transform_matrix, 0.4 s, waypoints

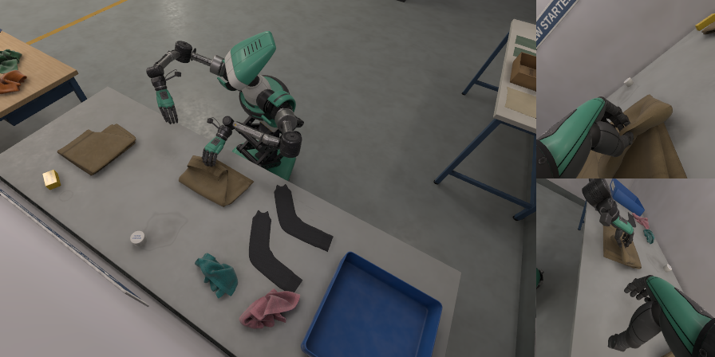R 562 -130 142, 1 0 -100, 27 96 1, 83, tips 15 -2 124, 21 96 125, 4 96 125, -13 97 122, -27 93 108. L 571 190 65, 40 12 -91, -87 -28 -41, 4, tips 16 -40 123, 21 -59 125, 4 -59 125, -12 -55 122, -27 -57 109. Base. Camera 943 991 1161, -40 -40 -82, -75 66 5
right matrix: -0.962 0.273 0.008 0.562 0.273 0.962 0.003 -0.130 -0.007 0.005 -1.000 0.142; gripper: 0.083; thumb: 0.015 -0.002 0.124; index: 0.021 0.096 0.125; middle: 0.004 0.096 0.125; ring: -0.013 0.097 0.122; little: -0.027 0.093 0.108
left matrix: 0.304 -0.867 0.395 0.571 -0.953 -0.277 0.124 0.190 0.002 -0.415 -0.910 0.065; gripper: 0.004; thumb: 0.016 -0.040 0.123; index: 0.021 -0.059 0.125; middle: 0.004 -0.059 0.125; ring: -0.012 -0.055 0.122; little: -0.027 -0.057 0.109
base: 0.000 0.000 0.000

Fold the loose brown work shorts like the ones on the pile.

right matrix: -0.962 0.273 0.009 0.562 0.273 0.962 0.003 -0.130 -0.008 0.005 -1.000 0.142; little: -0.027 0.097 0.106
left matrix: 0.303 -0.815 0.494 0.559 -0.953 -0.262 0.152 0.186 0.005 -0.517 -0.856 0.049; gripper: 0.000; thumb: 0.016 -0.047 0.120; index: 0.020 -0.052 0.123; middle: 0.004 -0.057 0.123
